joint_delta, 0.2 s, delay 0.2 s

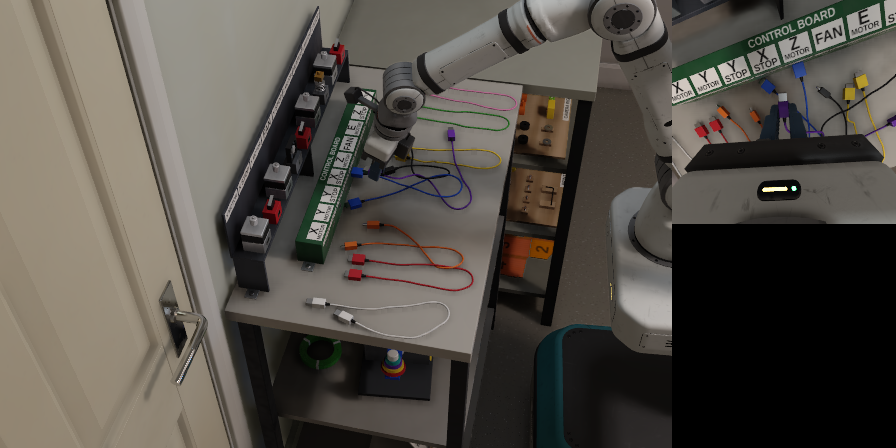R joints -2 21 103 -8 42 28, 620 2 84, 24 -9 -97, -34 -94 0, 13. Torso joints 400. Base. Camera 438 1260 1314, 14 -66 -73, -99 -15 -6

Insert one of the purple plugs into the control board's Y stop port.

R464541469536469380487
